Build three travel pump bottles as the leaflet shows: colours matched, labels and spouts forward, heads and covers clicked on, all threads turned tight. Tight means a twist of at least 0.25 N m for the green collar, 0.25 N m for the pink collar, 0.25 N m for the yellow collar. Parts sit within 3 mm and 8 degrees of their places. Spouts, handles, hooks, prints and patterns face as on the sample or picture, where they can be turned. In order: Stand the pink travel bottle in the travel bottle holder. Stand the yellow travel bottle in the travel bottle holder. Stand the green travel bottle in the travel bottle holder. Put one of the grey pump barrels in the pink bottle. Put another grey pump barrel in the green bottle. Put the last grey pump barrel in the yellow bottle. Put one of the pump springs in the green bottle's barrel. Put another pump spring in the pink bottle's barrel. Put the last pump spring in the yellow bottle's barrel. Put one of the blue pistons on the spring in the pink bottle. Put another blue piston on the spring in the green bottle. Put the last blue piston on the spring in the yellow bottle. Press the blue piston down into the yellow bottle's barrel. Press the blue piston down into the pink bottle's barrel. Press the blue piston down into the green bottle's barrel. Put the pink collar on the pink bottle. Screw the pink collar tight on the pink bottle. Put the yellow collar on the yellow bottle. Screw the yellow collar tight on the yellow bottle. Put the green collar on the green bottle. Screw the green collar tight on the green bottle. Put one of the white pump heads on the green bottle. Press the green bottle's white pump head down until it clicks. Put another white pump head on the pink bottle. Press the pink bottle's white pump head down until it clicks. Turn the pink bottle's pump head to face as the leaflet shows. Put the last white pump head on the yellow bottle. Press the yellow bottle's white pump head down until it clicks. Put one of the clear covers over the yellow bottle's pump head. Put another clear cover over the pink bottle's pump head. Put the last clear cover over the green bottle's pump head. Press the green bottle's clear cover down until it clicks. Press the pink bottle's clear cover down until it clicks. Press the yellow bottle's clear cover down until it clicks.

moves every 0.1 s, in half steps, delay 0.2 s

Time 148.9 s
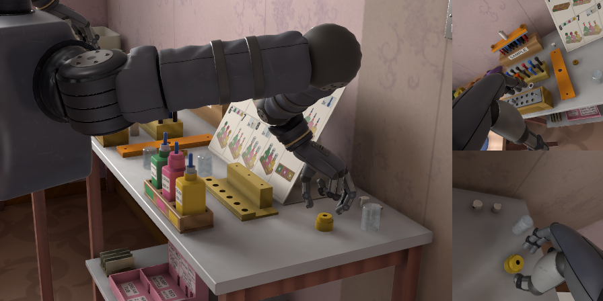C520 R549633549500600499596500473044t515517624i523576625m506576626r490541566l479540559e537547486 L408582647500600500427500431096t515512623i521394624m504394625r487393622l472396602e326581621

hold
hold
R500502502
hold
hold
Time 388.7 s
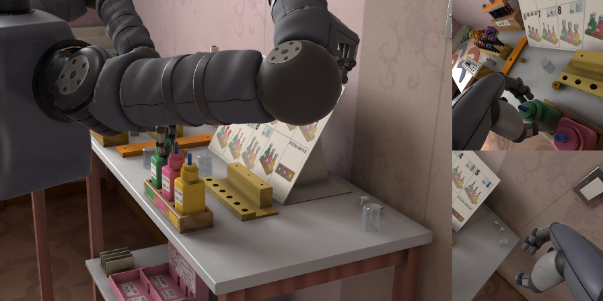C520 R540566523500600500578500562037t515521625i524573625m506573625r490540566l479539560e520543430 L467616584500600500489500401038t515480625i524427625m506427625r490460566l478461560e428538622

hold
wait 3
L498498500500500498500
hold
hold
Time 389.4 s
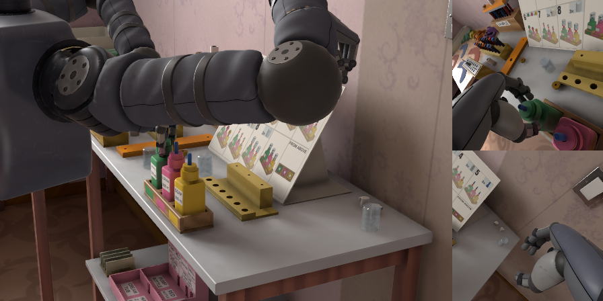C520 R540566523500600500578500562037t515521625i524573625m506573625r490540566l479539560e520543430 L467616584500600500489500401038t515480625i524427625m506427625r490460566l478461560e428538622

hold
hold
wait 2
L500502500499500502500
hold
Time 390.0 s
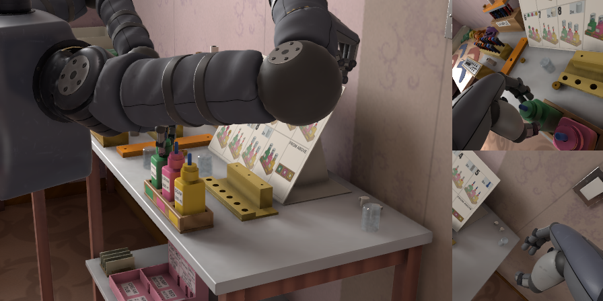C520 R540566523500600500578500562037t515521625i524573625m506573625r490540566l479539560e520543430 L467616584500600500489500401038t515480625i524427625m506427625r490460566l478461560e427538622

hold
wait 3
L500498500501500498500
hold
hold
